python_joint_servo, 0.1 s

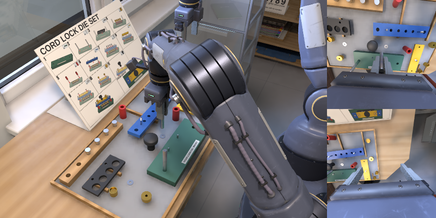R joints -1 27 -5 71 -18 82 -1, 522 -307 211, 0 0 -100, 0 -100 0, 110. L joints -24 41 14 85 -28 69 48, 460 -15 133, 0 0 -100, -1 -100 0, 11. Torso joints 426. Base. Camera 147 561 740, 35 -65 -67, -88 -47 0
right.servo_j([-0.026, 0.465, -0.095, 1.242, -0.311, 1.423, -0.014])
right.gripper.move(0.110)
left.servo_j([-0.413, 0.721, 0.249, 1.480, -0.480, 1.212, 0.838])
left.gripper.move(0.011)
torso.move(0.426)
base.move(0.000, 0.000, 0.000)

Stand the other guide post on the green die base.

left.servo_j([-0.532, 0.746, 0.262, 1.504, -0.462, 1.199, 0.970])
left.gripper.move(0.000)
